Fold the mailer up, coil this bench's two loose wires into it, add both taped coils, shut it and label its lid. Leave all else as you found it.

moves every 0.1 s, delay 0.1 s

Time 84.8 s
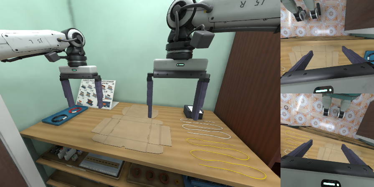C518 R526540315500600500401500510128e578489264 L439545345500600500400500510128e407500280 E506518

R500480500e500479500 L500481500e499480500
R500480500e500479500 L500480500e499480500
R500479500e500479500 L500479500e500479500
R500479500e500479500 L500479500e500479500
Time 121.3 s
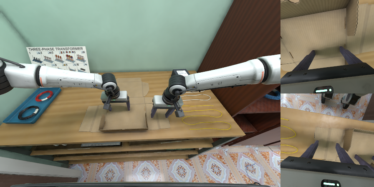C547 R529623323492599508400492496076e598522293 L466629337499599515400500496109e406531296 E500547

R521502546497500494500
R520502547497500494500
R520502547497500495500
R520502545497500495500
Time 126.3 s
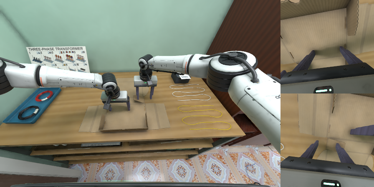C547 R508620355500600500400500498069e558533304 L466629337499599514400500496109e406531296 E500547

R529486503499517500460
R529494503499517500463
R524499504500518500500
R517501506502520500500
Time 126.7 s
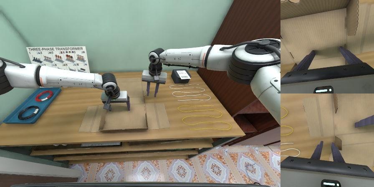C547 R521615356499600501404499527036e570526303 L466629337499599514400500496109e406531296 E500547

R507503510504524501500
R500504514507528502500
R497504514507529503500
R496503514507530503500
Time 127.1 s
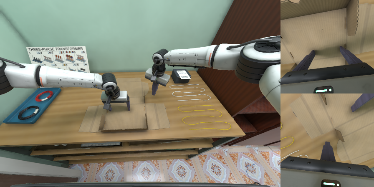C547 R523615360499600509419494558000e572525302 L466629337499599514400500496109e406531296 E500547

R493503514507530504500
R491503513506530506500
R490503513505530507500
R490503513505530507500
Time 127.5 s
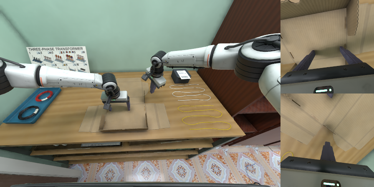C547 R520616365498598519453482586000e571524302 L466629337499599514400500496109e406531296 E500547

R488503512506529506500e487496501
R486502510505527506500e484495501
R476501505503517504500
R469500498
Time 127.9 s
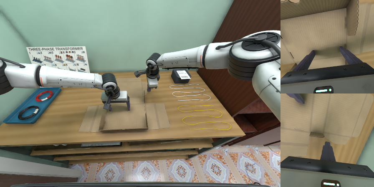C547 R512617369498596527494473596000e563523303 L466629337499599514400500496109e406531296 E500547

R477497489501501500500
R492493482502500500500
R501489479503500500500
R501489475503500500500
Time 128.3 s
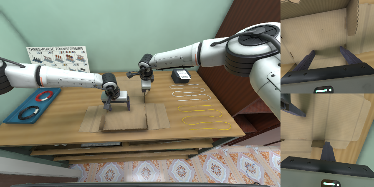C547 R507614364499595530495470595000e561520302 L466629337499599514400500496109e406531296 E500547

R501492473502500500500
R501496471501500500500e512485495
R501501470501500500500e513491496
R501506470502500500500e510495497
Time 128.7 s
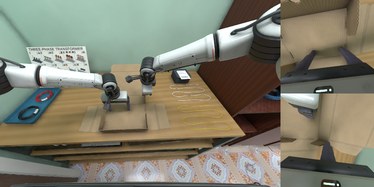C547 R507609353498593536496464593000e566510300 L467629336499599514400500496109e406531296 E500547

R501510472501499500500e505496498
R501514474501499500500
R501517479
R501519484500500500500
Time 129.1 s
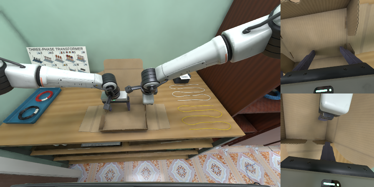C547 R508611342498591541496459591000e569507299 L466629337499599515400500496109e406531296 E500547

R501520492e501515505
R501521497e505521506
R502517503e504518505
hold
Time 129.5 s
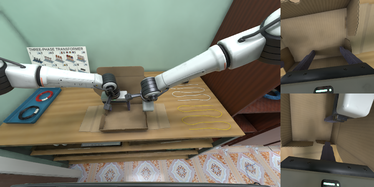C547 R507615338497591542496458591000e569510300 L466629337499599515400500496109e406531297 E500547

R502513505
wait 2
L497499499498500500460
L495484499499500500460
L490464501501500500460
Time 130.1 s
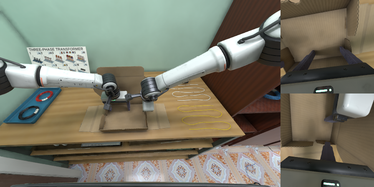C547 R507615338497591541496459591000e570511300 L466629336499599514400499496109e406531296 E500547

L483455499502500500460e479472485
R502513503 L472463499502500500460
L463478498501500500460
L463498498500500500460
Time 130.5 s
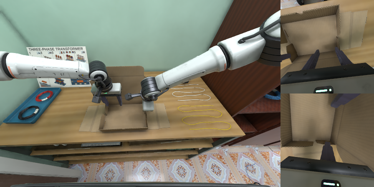C547 R507615338497591542496458591000e570511300 L459612335499598517400500496069e397521290 E500547

L470516499499500500461
L483532501
L494539502
L499536502
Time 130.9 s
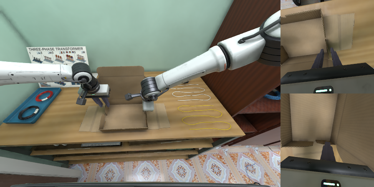C547 R508615338498591542496458591000e570511300 L446616334500599517400500496029e388524283 E500547

L500527502
L500521502e504506504
L500517501
L501511501
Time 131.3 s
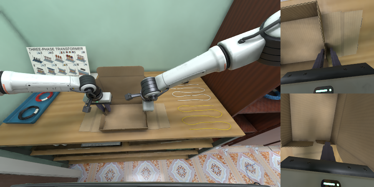C547 R508615338498591542496458591000e570511300 L446629334499599517400500496025e390530286 E500547

hold
hold
R500502503499500500500
hold
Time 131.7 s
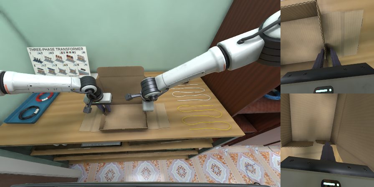C547 R508615338497591542496458591000e570512300 L446629335499598517400500496025e390530286 E500547

R500504503500500500500
hold
R500501502
R500501502
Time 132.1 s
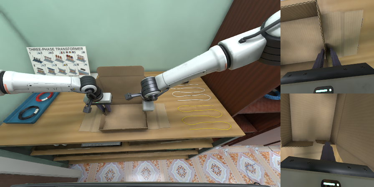C547 R507615338497591542496458591000e570511300 L446629334499599517400500496025e390529286 E500547

hold
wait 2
R500501501
hold
hold
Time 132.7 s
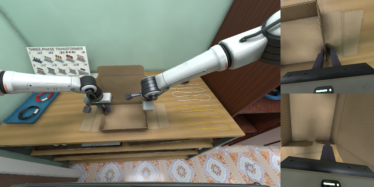C547 R507614338497591542496458591000e570511300 L446629334499599517400500496025e390529286 E500547

hold
R500502502500500500540 L501511501501500500474
R500502502500500500540
R500502501499500500540
